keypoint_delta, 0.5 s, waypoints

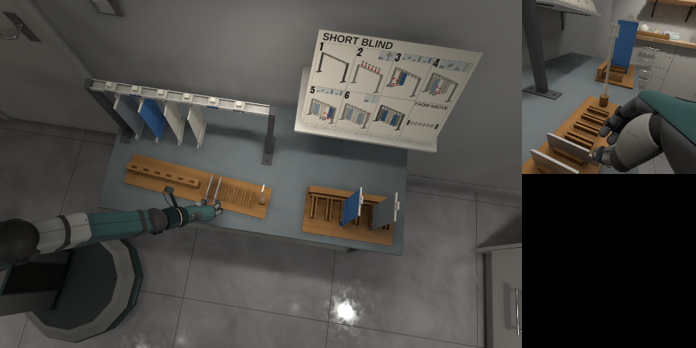R -158 1230 244, 16 84 52, 97 -4 -25, 15, tips 15 32 125, 21 62 125, 4 62 126. Base. Camera 1316, 1 96 27, 100 -1 0

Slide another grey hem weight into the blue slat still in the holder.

R504548513499499500500499501t500500500i500500500m500500500 B500500500
